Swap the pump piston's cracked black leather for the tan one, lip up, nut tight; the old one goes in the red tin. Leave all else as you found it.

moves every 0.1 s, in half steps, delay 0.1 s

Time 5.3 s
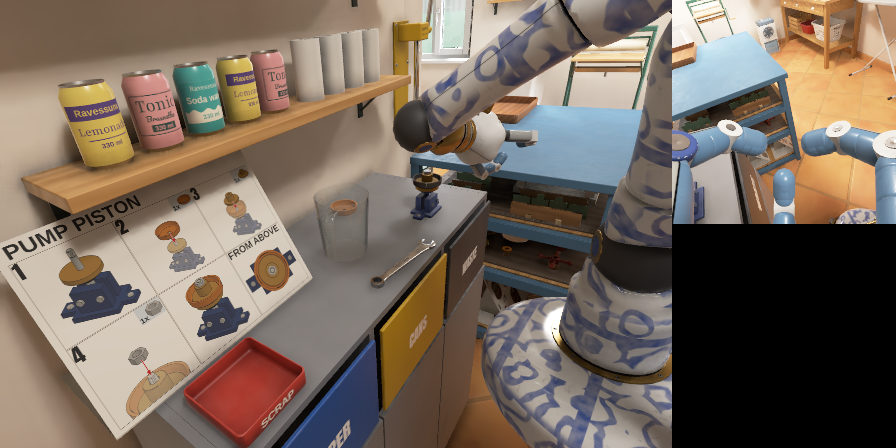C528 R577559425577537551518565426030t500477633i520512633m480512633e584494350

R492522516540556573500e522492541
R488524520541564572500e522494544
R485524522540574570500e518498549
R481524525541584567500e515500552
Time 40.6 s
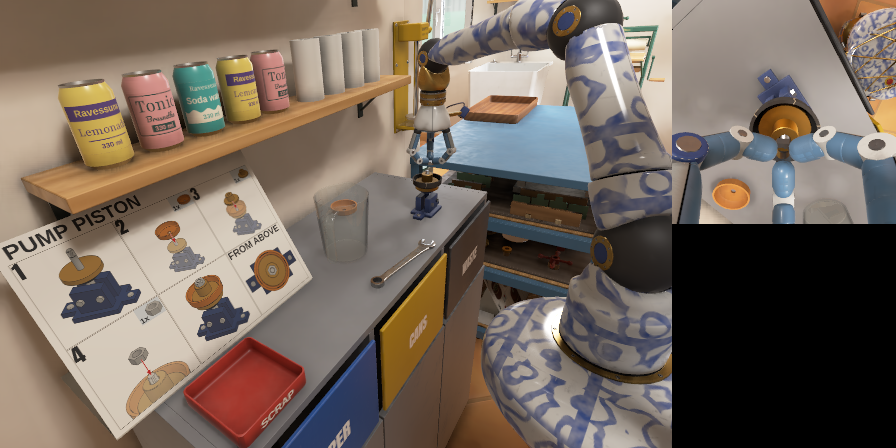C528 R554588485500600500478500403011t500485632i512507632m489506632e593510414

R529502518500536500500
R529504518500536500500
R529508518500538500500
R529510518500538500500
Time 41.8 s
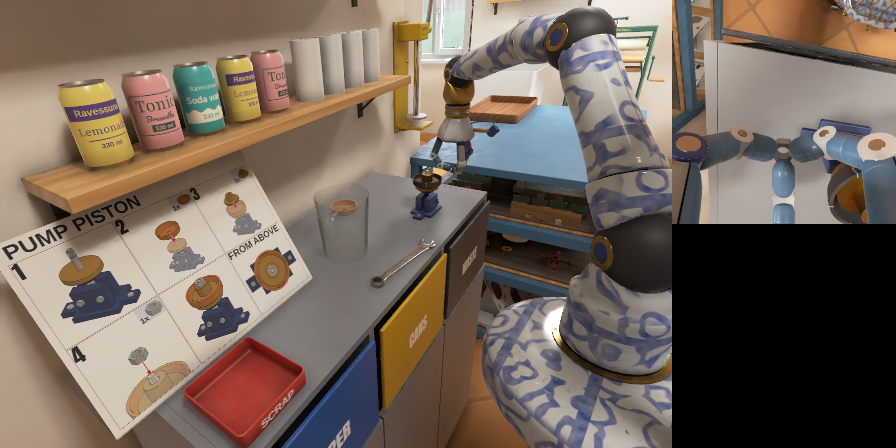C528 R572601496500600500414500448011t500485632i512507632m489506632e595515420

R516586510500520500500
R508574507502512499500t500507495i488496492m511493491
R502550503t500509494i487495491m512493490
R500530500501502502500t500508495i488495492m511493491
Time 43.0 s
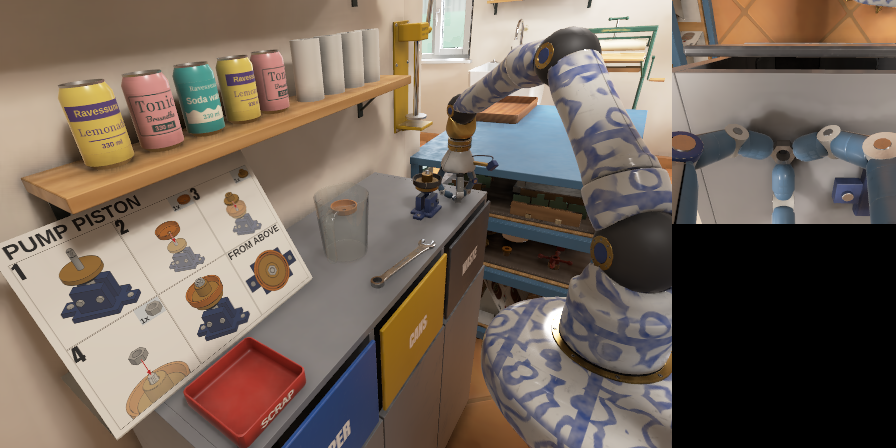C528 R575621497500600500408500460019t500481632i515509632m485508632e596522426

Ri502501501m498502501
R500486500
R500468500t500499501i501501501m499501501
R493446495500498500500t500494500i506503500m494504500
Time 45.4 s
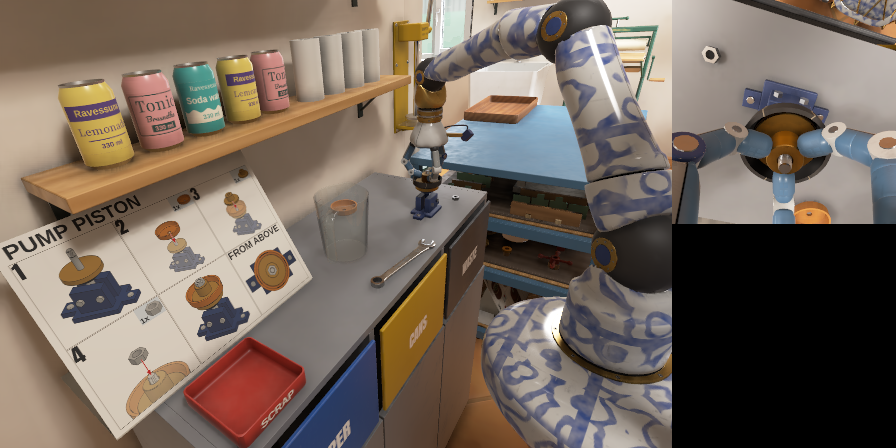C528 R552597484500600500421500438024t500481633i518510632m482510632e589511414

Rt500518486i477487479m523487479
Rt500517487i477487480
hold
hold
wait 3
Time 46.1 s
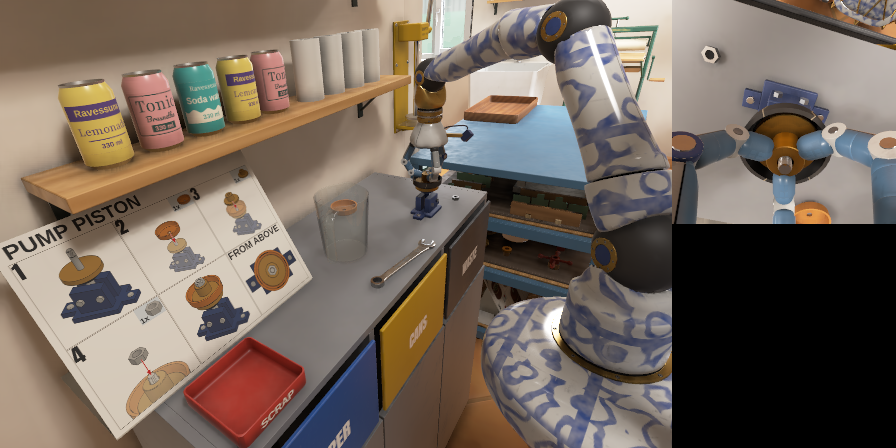C528 R552597484500600500421500438022t500482631i517510631m483510631e589511414

R499496498
hold
hold
R500482500
R499464498
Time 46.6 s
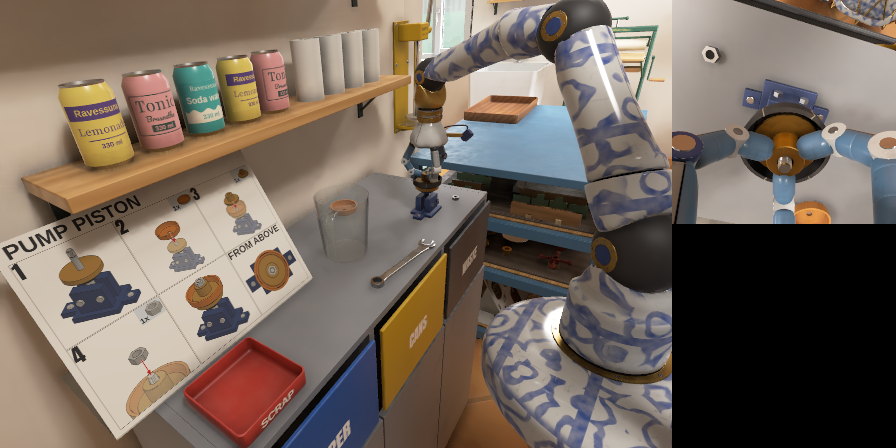C528 R552597484500600500421500438022t500482631i517510631m483510631e589511414

R499444496500498500500
R493436488500496500500
R471446460500488500500
R448466431500480500500
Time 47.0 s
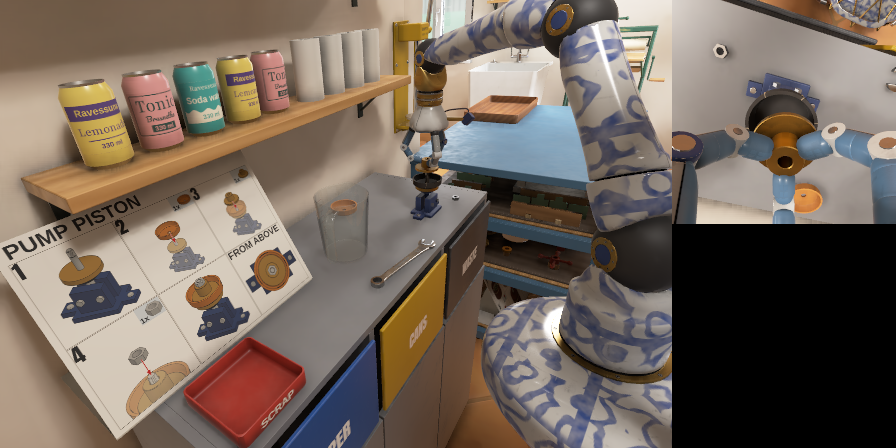C528 R551586482500600501423500437022t500482631i517510631m483510631e590509412

R437492414499476498500
R439518416499476498500
R449554433498480501500
R463584453498486501500
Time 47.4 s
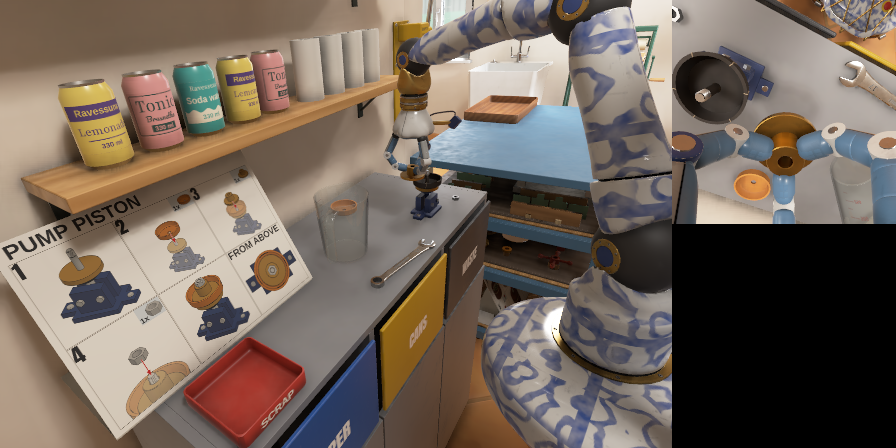C528 R538587465500600501435501424022t500482631i517510631m483510631e587504403

R474602467498490501500
R481604476500494500500
R488590484500496500500
R494574492
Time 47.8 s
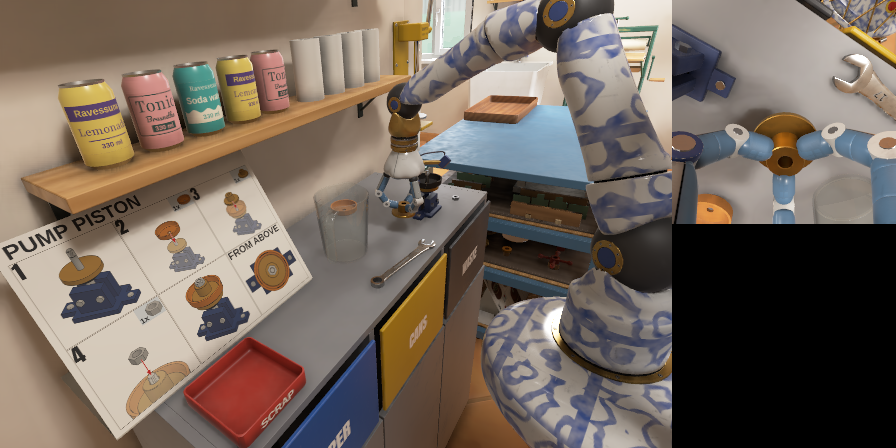C528 R533608458500600500440500420022t500482631i517510631m483510631e584506405

R499550496
R502530499t500513491i482489486m518489486
R502512499t500505497i493496496m507496496
R500504500t500499500i500500501m500500501
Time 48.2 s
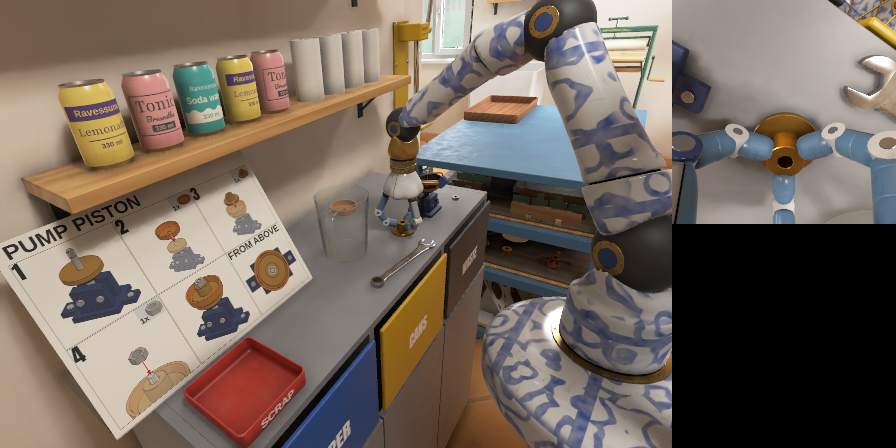C528 R532618457500600500440500420022t500482631i517510631m483509631e581509410

Ri501501500m499501500
Rt500498500i502501500m498501500
Rt500498499i502501499m498501499
Rt500493500i505503500m495503500
Rt500493500i506503500m494503500
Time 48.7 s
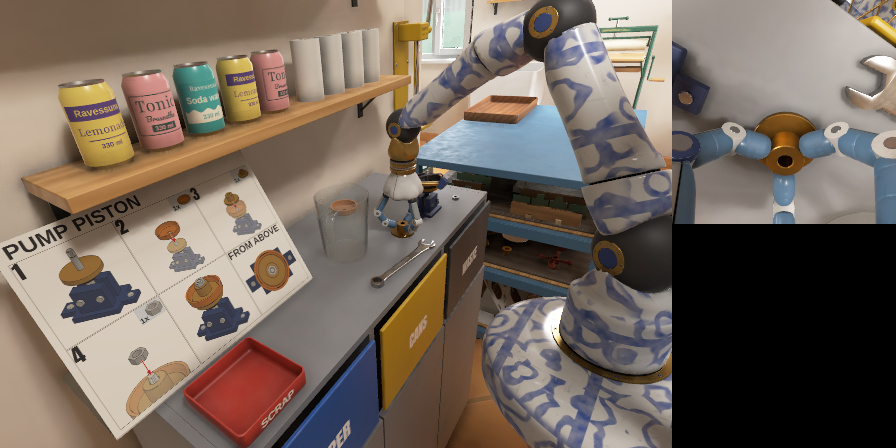C528 R532618457500600500440500420027t500480631i519511632m481511632e581509410

Rt500494501i504502501m496502501
Rm498501501
R500496500t500499501
R500484500
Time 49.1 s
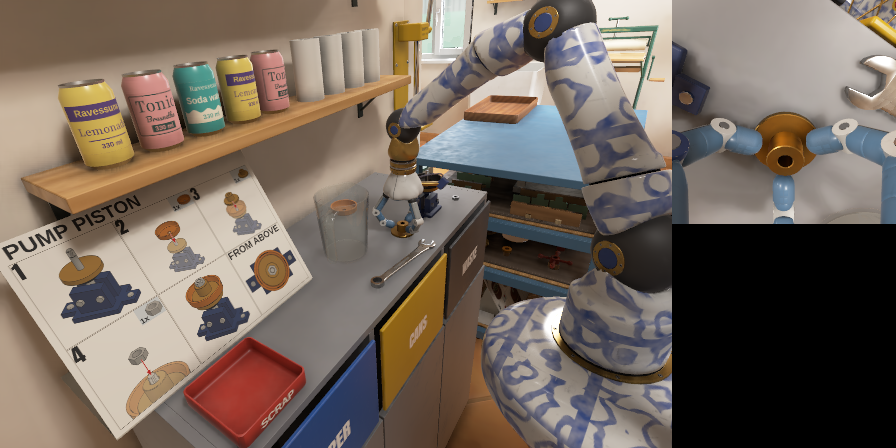C528 R532618457500600500440500420039t500472632i524514632m476513632e581509410

R502468499t500498500i502501500m498501500
R506448495t500494503i507504504m493504504
R513432490t500490508i511507511m489507511
R519422485t500483513i514508513m486508513
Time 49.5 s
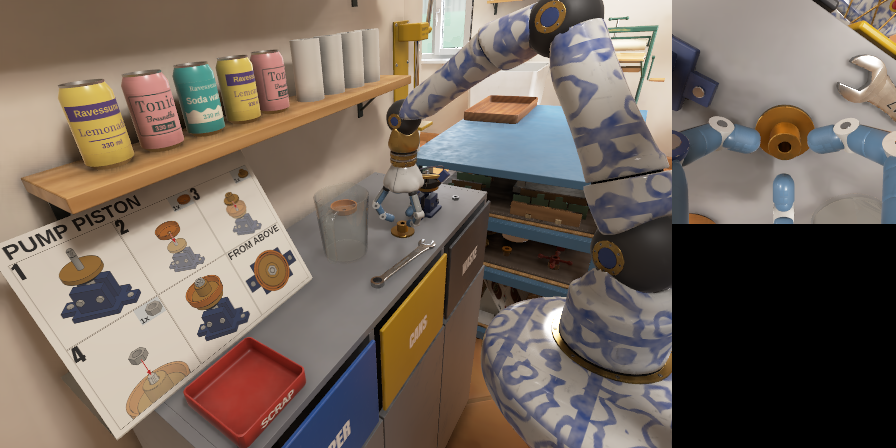C528 R533611457500600500440500420044t500470633i526515633m474515633e583507407

R523418484t500481511i515509510m485509510
R525420490501506502500t500483506i513507504m487508504
R526426500505512503500
R524444514507520505500
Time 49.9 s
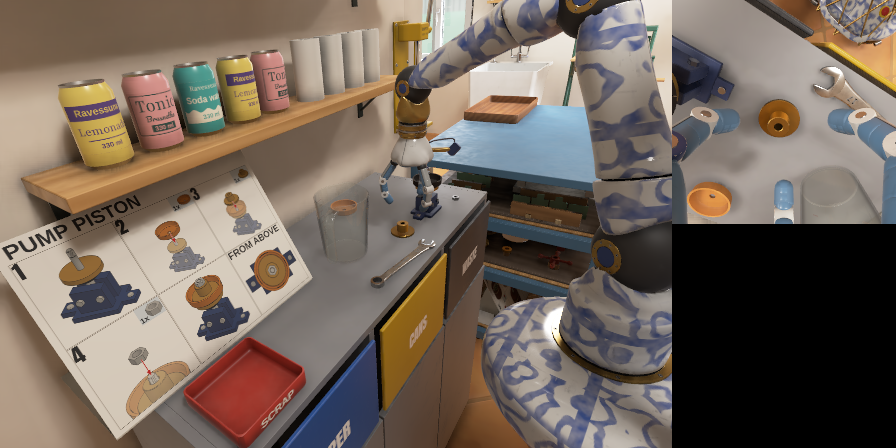C528 R537595455499600501439501421085t500449647i543525646m457525647e587500397

R521462527508526507500i502501500m498501500
R517478535509528508500
R516486536510528510500
R514492534510528510500
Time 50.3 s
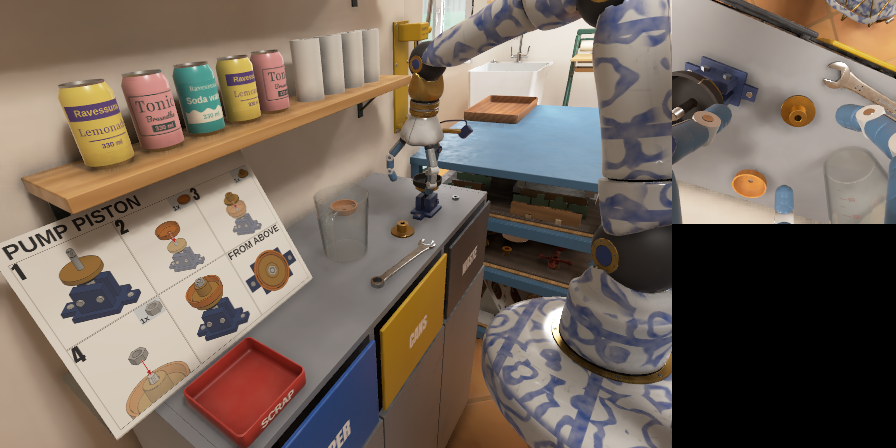C528 R542586460495600508426502433094t500444647i548527646m452528646e590498391

R514496537510528513500
R513500538510528513500
R510502538510528513500
R510504538510528513500
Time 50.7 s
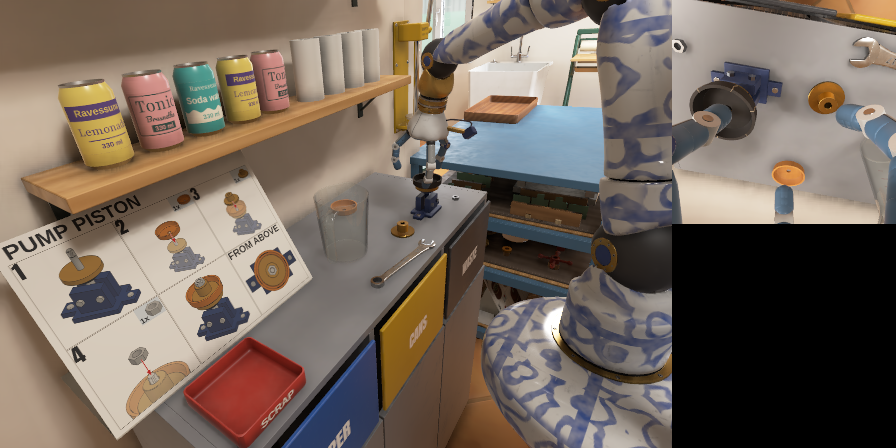C528 R544585467490598516414499449095t500444647i548527646m452528647e591498391

R510504538508526514500
R513504538508526514500
R513504538508528514500
R510504538507528515500
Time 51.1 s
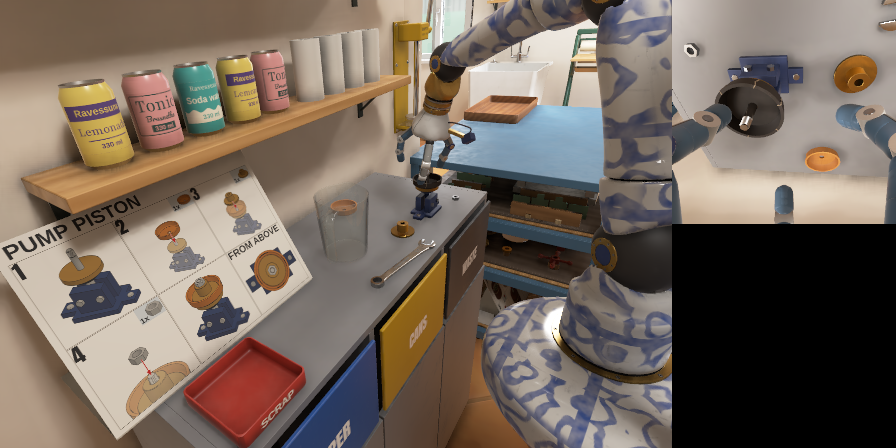C528 R546586476485596524406494467095t500444647i548527646m452528647e592498392

R510506538508526517500
R511510540508526517500
R510514535507524515500
R506526523504516512500
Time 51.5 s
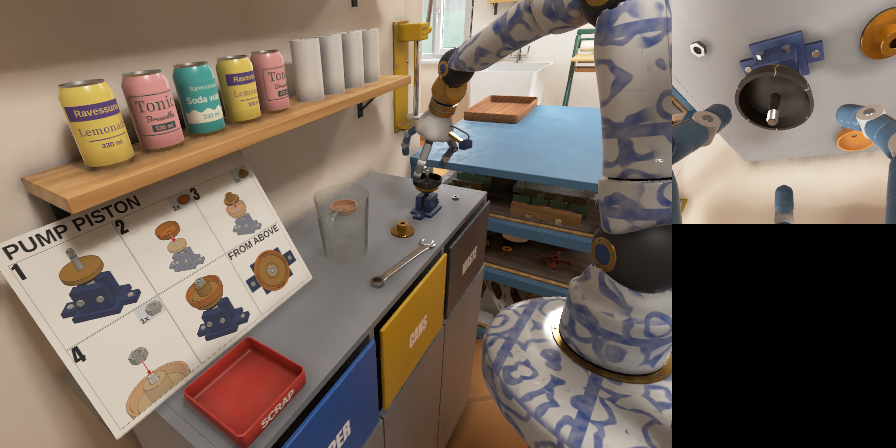C528 R548587484480592533402484486095t500444647i548527646m452528647e593499394

R504536512502508506500
R501532504
R500522500
hold
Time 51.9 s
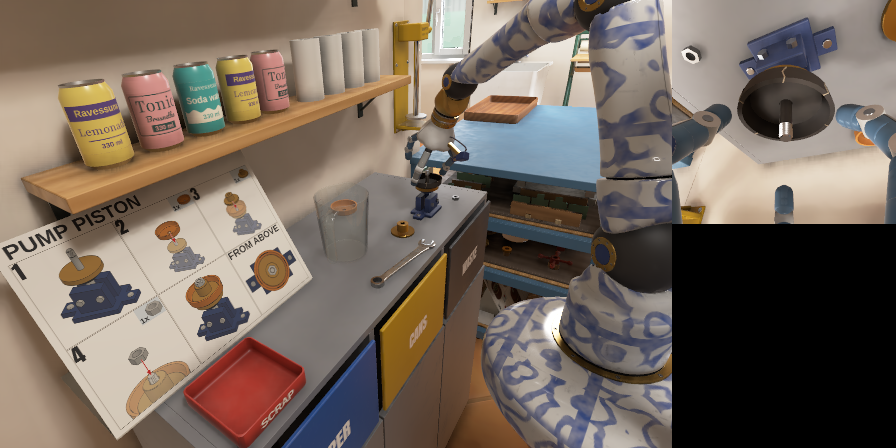C528 R549593488478591536402479494095t500444647i548527646m452528647e593500398

R500502500
hold
Rt500506500i495497500m505497500
Rt500511500m509495500
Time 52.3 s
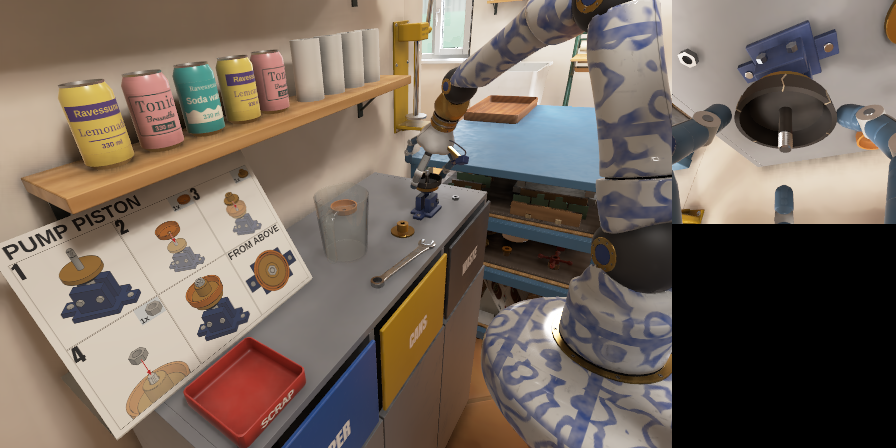C528 R549595488478591536402479493095t500444647i548527646m452528647e592501398

Rt500505500m504497500
Rt500499500i499500500m504497500
Rt500502500i496497500m503498500
Rt500509499i489493499m510495499
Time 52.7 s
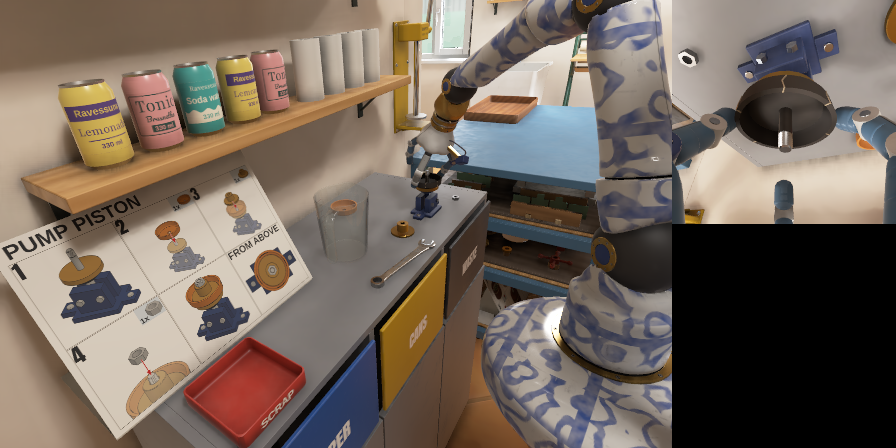C528 R549595488478591536402479493084t500450647i545526646m458524647e592501398

Rt500515498i483490498m516491497
Rt500515498i482489497m515492497
Rt500517497i482486496m512493497
Ri483485496
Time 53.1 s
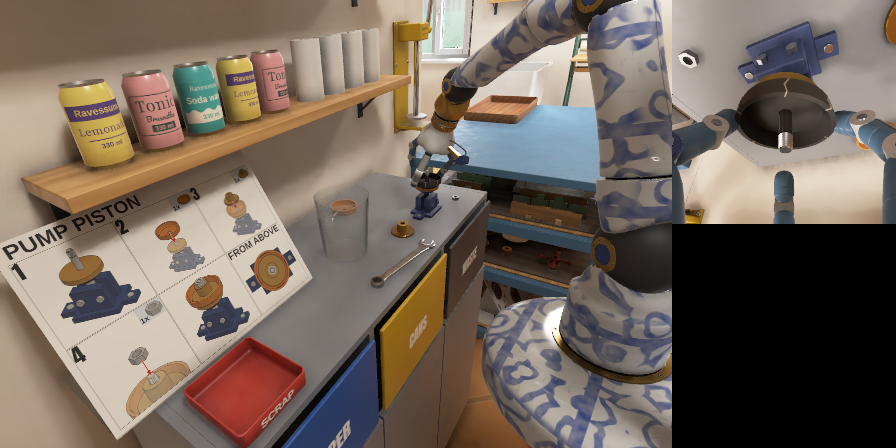C528 R549595487478591536402479493069t500453646i540527646m472516644e593501398

Ri484484496m503498499
Rt500515498i486484497m499500500
Rt500514498i487484497m498501501
R498490501t500512498i489485497m497502501
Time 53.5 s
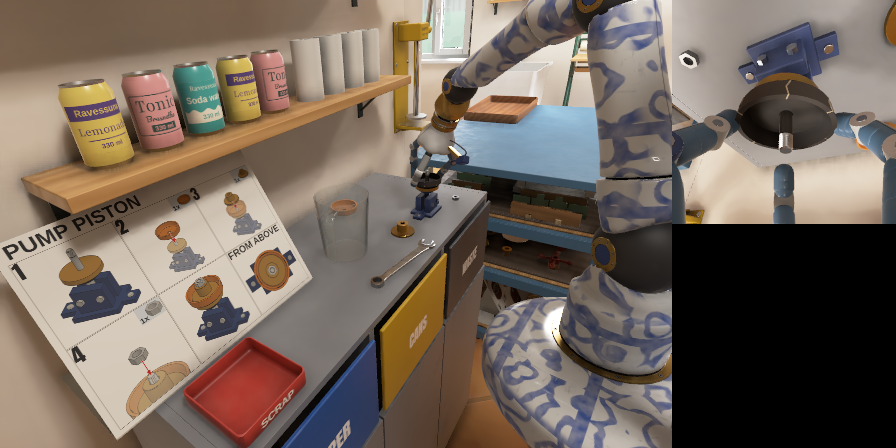C528 R549595487478591536402479493064t500453646i540527646m477513643e593501398

R498476501m497502501
R498458501i489485498
R498444501t500513498i487484497m500500501
R494440482500496500500t500514498i486483497m502499500
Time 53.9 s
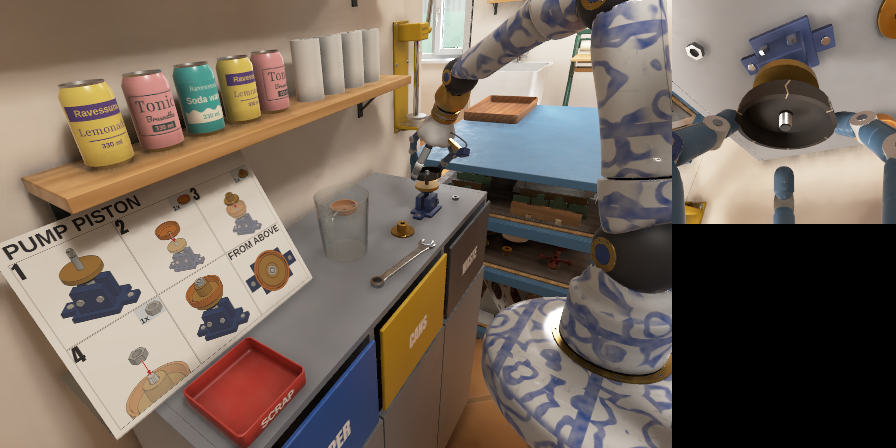C528 R549589488478591536402479493067t500453646i540527646m474515644e593500396

R482448451499490498500t500515498
R474464421499486498500i486482497m502499499
R467478404498482497500
R464486396496478495500
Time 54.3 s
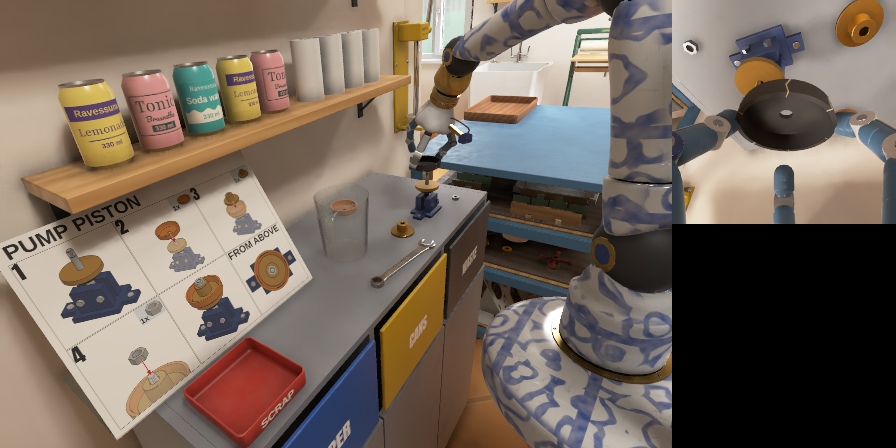C528 R545579476476591534403480486065t500454646i540527646m476514644e593496386

R462488395495478497500
R461490393496478498500t500513498i488482497m499501500
R458492393496478498500
R454496394496476498500i489483497m498501501
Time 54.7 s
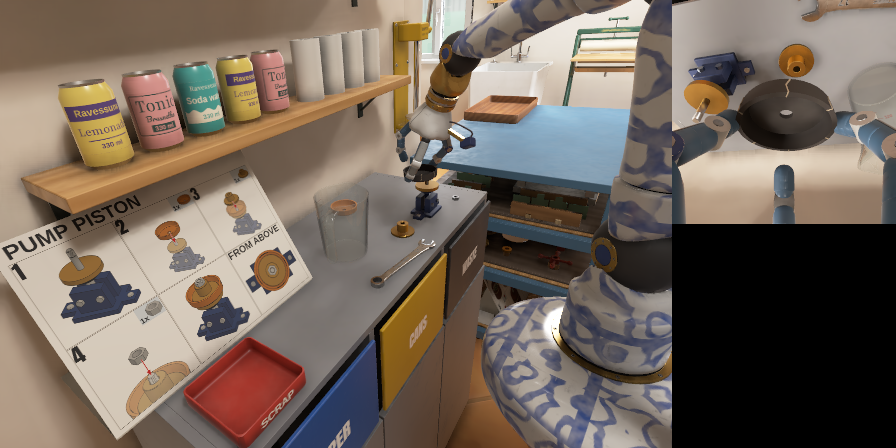C528 R537577454474592529406482472066t500454646i540527646m476514643e593493371

R452500395496476498500
R451502396496476498500
R448502399496476498500i488482497e500502454
R445504401497478500500t500514498m501499499
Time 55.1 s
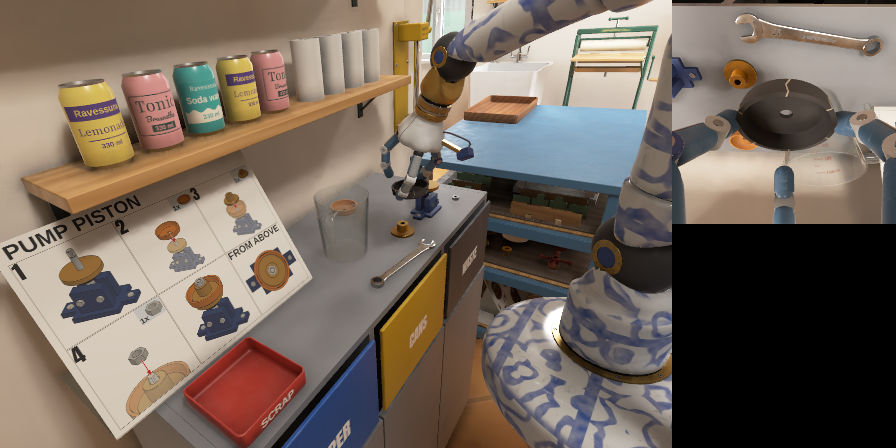C528 R527577432471593523412483457067t500454646i541527646m475515644e594492358

R444508404497478500500
R450510412497478500500i487481496
R459508428497482500500
R458508434496484501500i488482497
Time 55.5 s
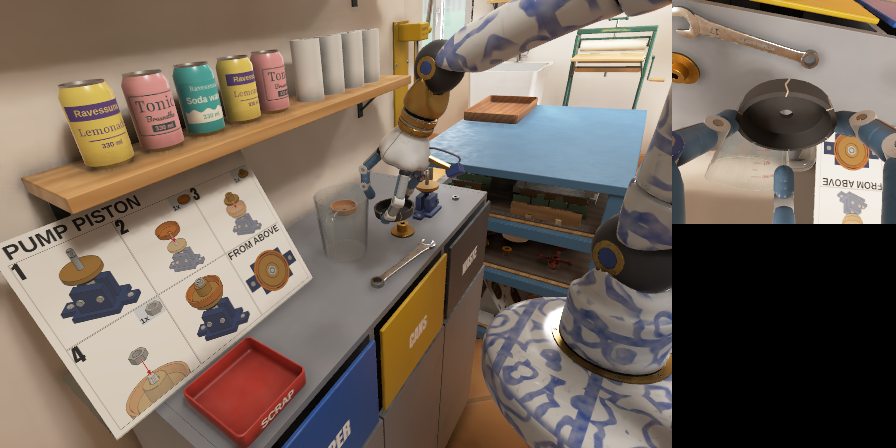C528 R517578413469593517419483444066t500453646i541527646m476514643e595493351

R451512429497482502500
R444514419498480501500
R440516412498478501500t500513498i489482497m499501501
R436520410498476501500
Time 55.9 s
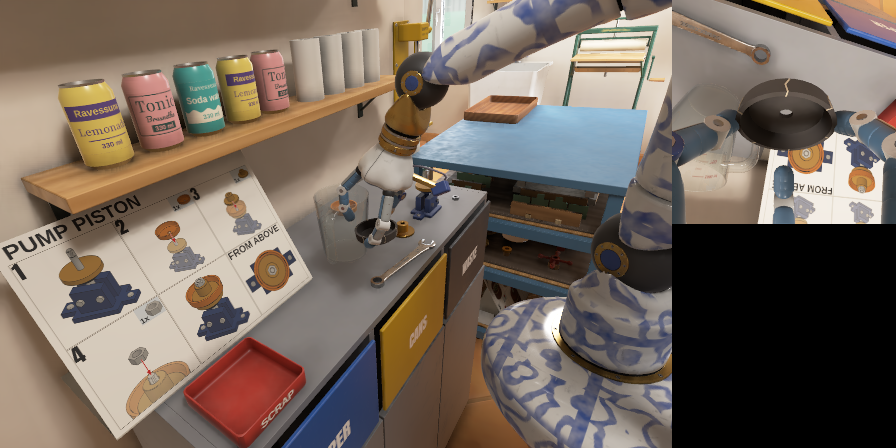C528 R506581397466593512427482434066t500453646i541526647m476514643e594493352

R433524413500476503500
R430526415498478504500t500514498i487481496m501499499
R430526415498478504500t500515498i486480496m503498499
R429528416498478504500
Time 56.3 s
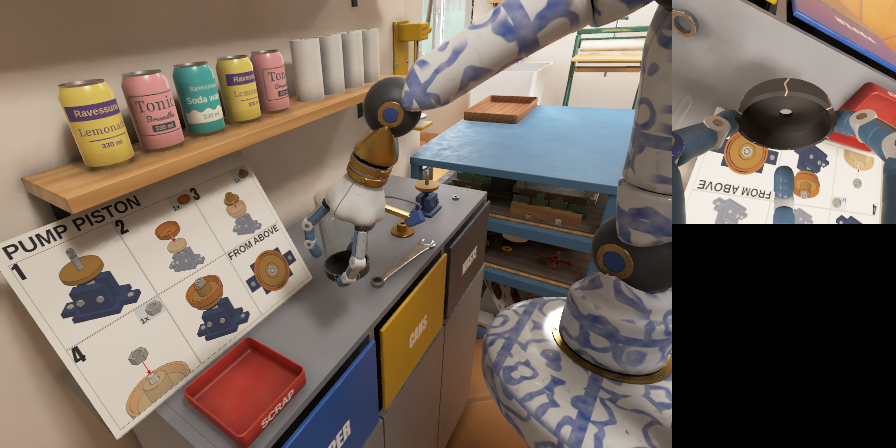C528 R492586379464593506439481423066t500453647i541526647m475514644e589493362

R424528417499478506500
R424532420499478506500
R425534422499478506500
R429532426499480506500
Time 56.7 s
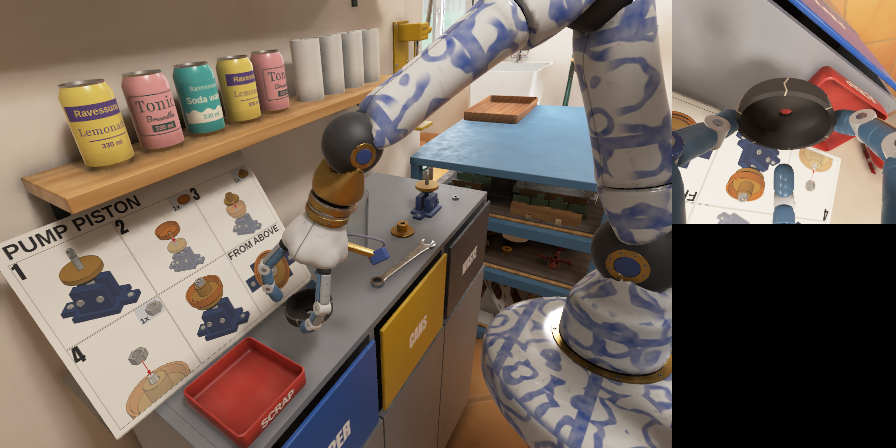C528 R476592361461592500452480414065t500453647i541526647m478513643e575497377

R435530434501482504500
R447524450501486504500
R464516467501490504500
R482508484501494504500
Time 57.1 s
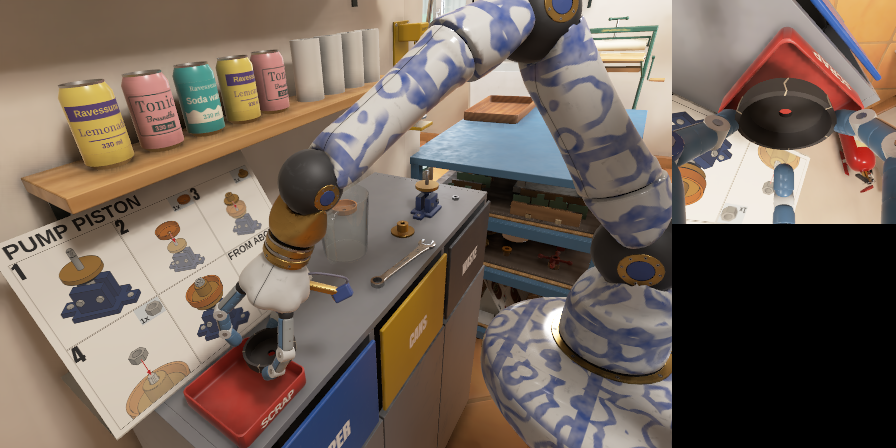C528 R464598348459591496463479409065t500453647i541526647m478513643e559504379

hold
hold
hold
R500500500
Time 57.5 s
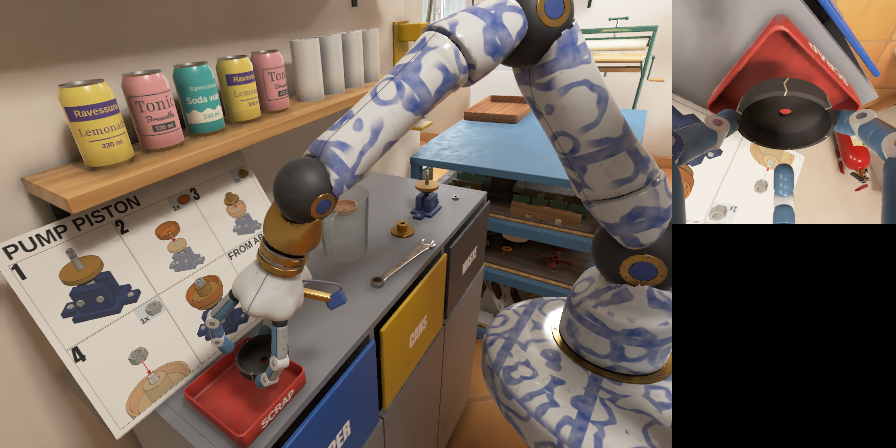C528 R463599347458591495465479409065t500453647i541526647m478513643e556505379

R497500500
R487508500
R473518501
R462532500
R459542499
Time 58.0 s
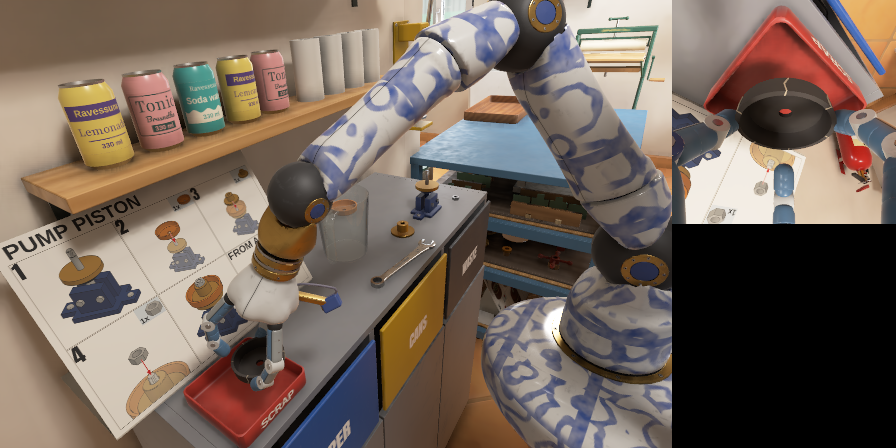C528 R460600347458591495465479409065t500453647i541526647m478513643e553507379

R472546500
R488544502
R498534501
R502522499t500512499i487489498
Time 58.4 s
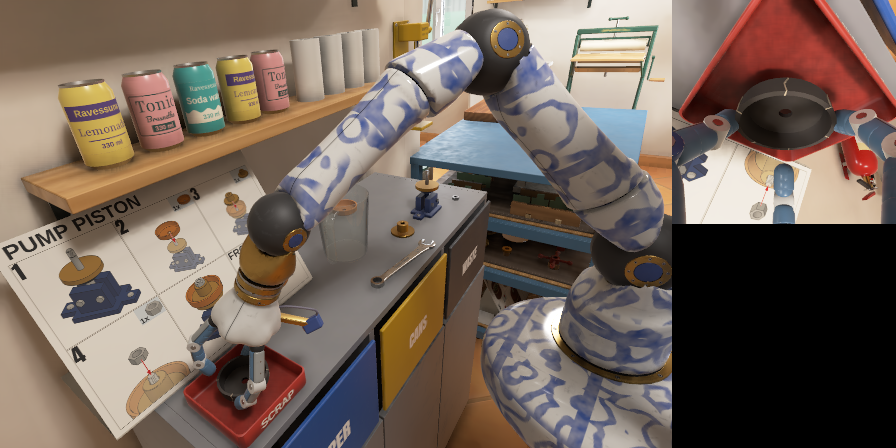C528 R454610347458591495465479409065t500453647i541526647m478513643e545513379

Rt500504500i496495500
Rt500499500i501500500m500500501
Rt500498500i502499500m499501502
R500500500t500498500i502500500m498501502
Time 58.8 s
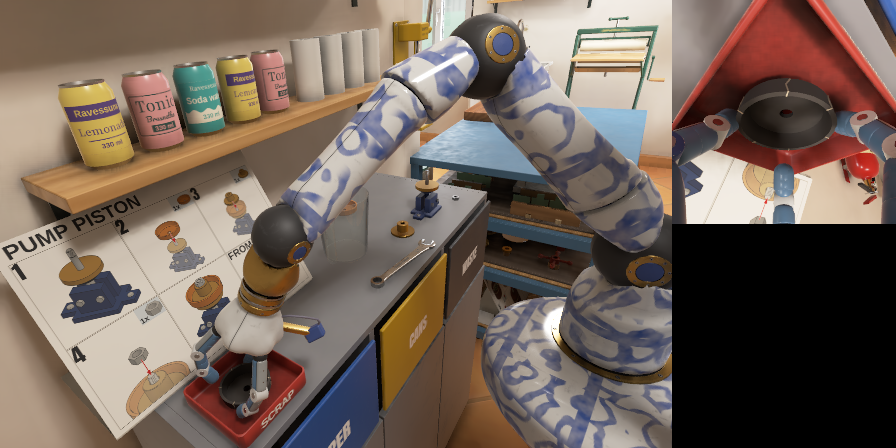C528 R454613347458591495465479409066t500452647i541527647m478513643e544513379

Rt500498500i502500500m497501501
Rt500495500i505502500m492505502
Ri505501500m485509502
Rt500498500i503500500m484510502
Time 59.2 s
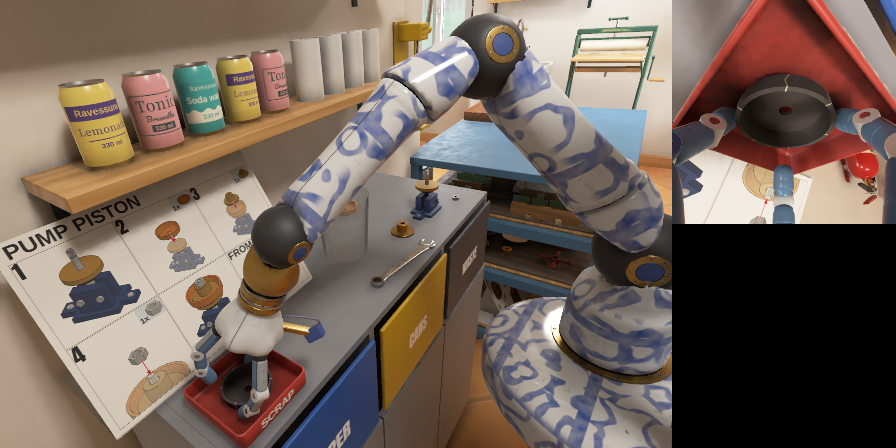C528 R454613347458591495465479409073t500449647i545528647m474515646e544513379

Ri499498500m486508500
hold
R500496500m495503499
R500478500m497502500
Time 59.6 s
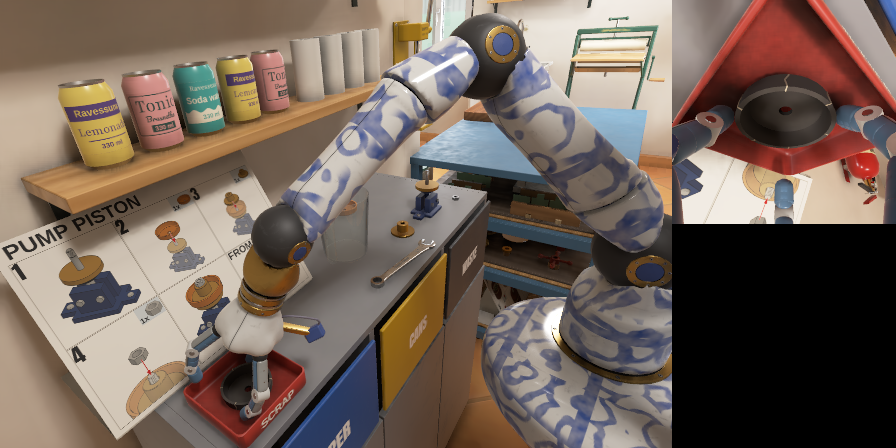C528 R454613347458591495465479409088t500447647i546527647m458525647e544513379

R501458502m498501500
R509436511
R517424525t500498500i502501500m497502500
R530422545500502503500e561466526
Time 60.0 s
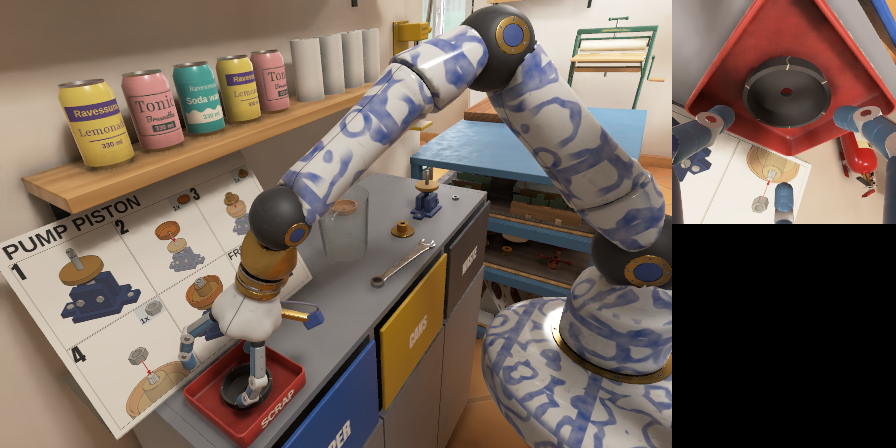C528 R454605348458591495465479409090t500447647i546527647m455526647e548511379

R541426562e574464526
R546426571500502503500e579464519
R546428571
R546430574500502503500
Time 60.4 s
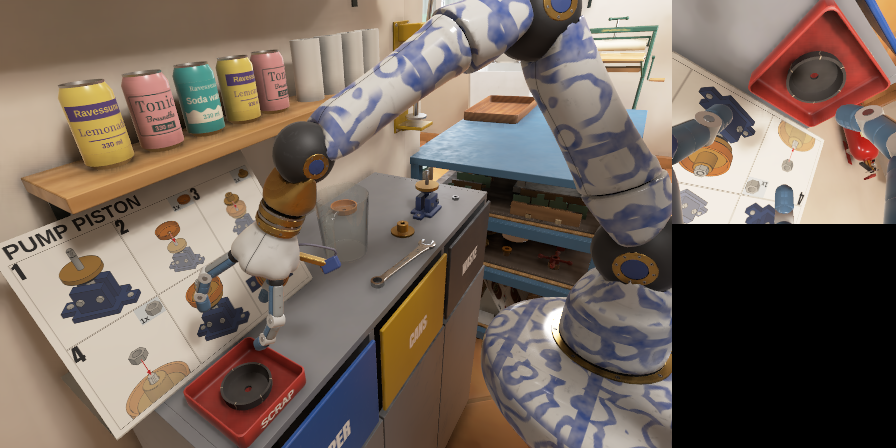C528 R462588359455589496465478409094t500445647i547528647m452528647e563503384

R547434575500502503500
R552440579500502503500
R556448581
R557456585500502503500e568484482
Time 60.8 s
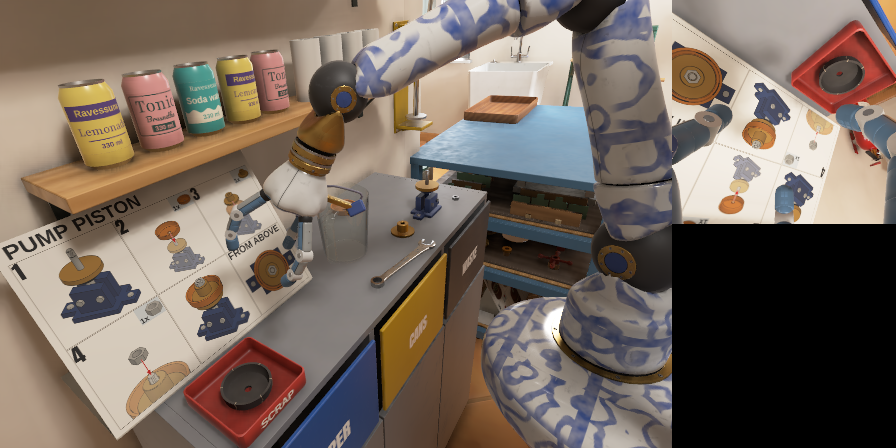C528 R472574375453588496464477410094t500445647i548528647m452528647e580497383

R560466588500502503500e564490488
R564474590500502503500e562496504
R565480592500502503500
R568486592500502503500
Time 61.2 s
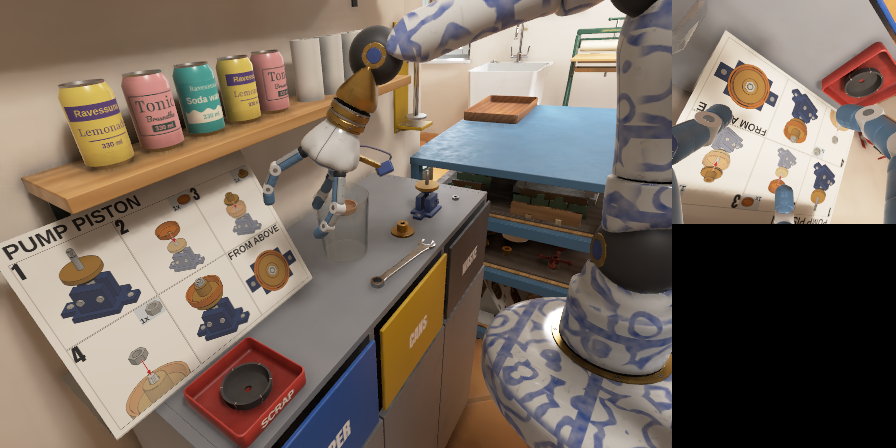C528 R484566393450587497463475410094t500445647i548528647m452528647e593495380

R568490592500502503500
R568496592500504503500
R569500593501504504500
R566504593499502506500e559524535
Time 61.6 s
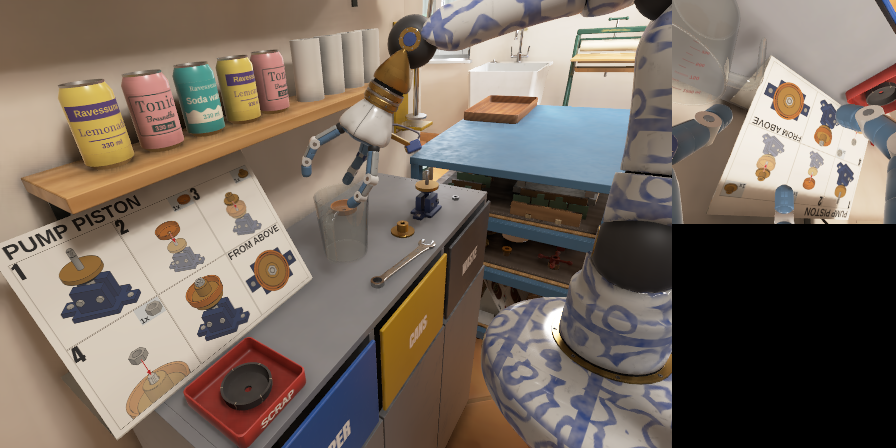C528 R498563412447585497463474411094t500445647i548528647m452528647e608498390

R562508594498502504500e549526536
R554514597500502503500
R548520600501504504500
R537528601
